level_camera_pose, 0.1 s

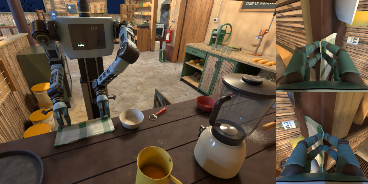R -378 530 550, 46 52 -72, -20 85 49, 0, tips 18 -5 132, 19 7 131, -19 9 129, -19 -2 131. L -180 530 628, 31 53 -79, 20 -85 -49, 0, tips 19 5 132, 19 -10 132, -19 -7 132, -19 6 132. Camera 1400, 1 50 87, 100 -2 0
R406633388546552428480585549000t500500500i500500500m500500500r500500500 L455633407531553421520415451000t500500500i500500500m500500500r500500500

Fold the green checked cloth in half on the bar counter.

R406633387546552428480585549000t501533476i500457462m500463471r500538464 L455633407531553421520415451001t500469477i500545462m500543462r500456461
